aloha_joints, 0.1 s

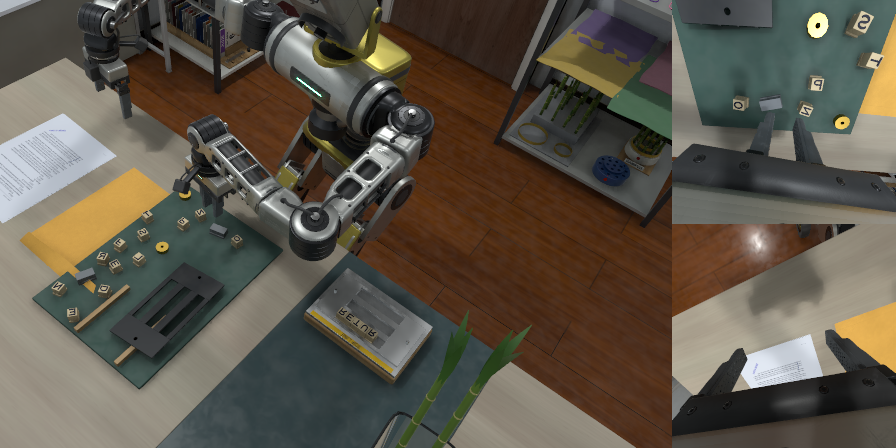R joints 98 87 -93 115 -88 94 -150, 350 -400 121, 0 0 -100, 3 100 0, 110. L joints 82 11 -85 104 -97 96 92, 351 -24 77, 0 1 -100, 0 -100 -1, 27. Torso joints 301. Base. Camera 846 677 1075, -52 -38 -77, -70 70 13
[1.423, 0.199, -1.487, 1.820, -1.696, 1.669, 1.610, 0.25, 1.702, 1.512, -1.621, 2.005, -1.530, 1.640, -2.618, 1.00, 0.301, 0.000, 0.000, 0.000]

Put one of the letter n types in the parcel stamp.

[1.408, 0.101, -1.513, 1.712, -1.724, 1.632, 1.474, 0.25, 1.702, 1.512, -1.621, 2.005, -1.530, 1.640, -2.618, 1.00, 0.301, 0.000, 0.000, 0.000]
